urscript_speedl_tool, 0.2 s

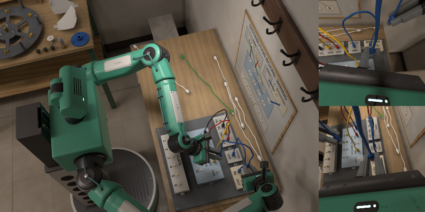R 246 1319 447, -18 66 73, 97 1 23, 13. L 133 1318 504, 76 65 -3, -4 0 -100, 13. Base. Camera 1542, -7 87 49, 100 9 0

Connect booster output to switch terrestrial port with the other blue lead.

speedl(in_tool([-0.162, -0.002, 0.144, 0.00, 0.00, 0.00]), a=5) # right
rq_move(255) # right
speedl(in_tool([-0.156, -0.001, 0.140, 0.00, 0.00, 0.00]), a=5) # left
rq_move(255) # left
set_base([0.000, 0.000, 0.00])
